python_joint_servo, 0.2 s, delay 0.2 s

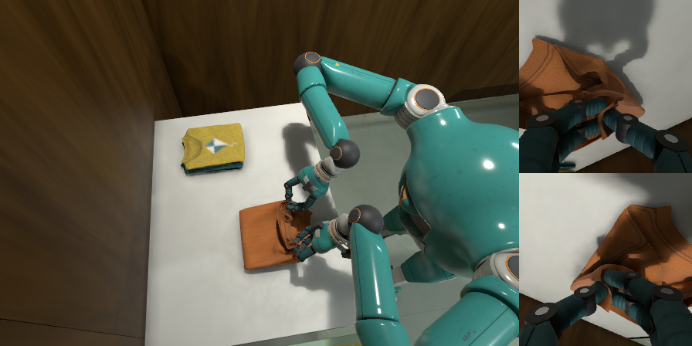R joints 116 61 -74 137 -118 88 155, 473 -76 856, 54 9 -84, -53 80 -26, 0, tips 0 -5 142, 12 7 145, -12 8 145. L joints 122 59 -79 135 -117 86 158, 475 60 856, 54 -8 -84, 54 80 27, 0, tips 0 6 142, 12 -7 144, -12 -8 144. Torso joints 332. Base. Camera 587 301 1660, -4 -52 -85, -99 11 -2
right.servo_j([2.028, 1.069, -1.292, 2.387, -2.061, 1.541, 2.713])
right.gripper.move(0.000)
right.move_thumb(0.000, -0.005, 0.142)
right.move_index(0.012, 0.007, 0.145)
right.move_middle(-0.012, 0.008, 0.145)
left.servo_j([2.121, 1.022, -1.386, 2.351, -2.044, 1.506, 2.755])
left.gripper.move(0.000)
left.move_thumb(0.000, 0.006, 0.142)
left.move_index(0.012, -0.007, 0.144)
left.move_middle(-0.012, -0.008, 0.144)
torso.move(0.332)
base.move(0.000, 0.000, 0.000)

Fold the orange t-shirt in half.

right.servo_j([2.012, 1.066, -1.311, 2.417, -2.071, 1.540, 2.721])
right.move_thumb(0.000, 0.010, 0.134)
right.move_index(0.012, -0.006, 0.138)
right.move_middle(-0.012, -0.007, 0.138)
left.servo_j([2.105, 1.012, -1.397, 2.369, -2.047, 1.509, 2.754])
left.move_thumb(0.000, -0.008, 0.134)
left.move_index(0.012, 0.005, 0.138)
left.move_middle(-0.012, 0.004, 0.138)
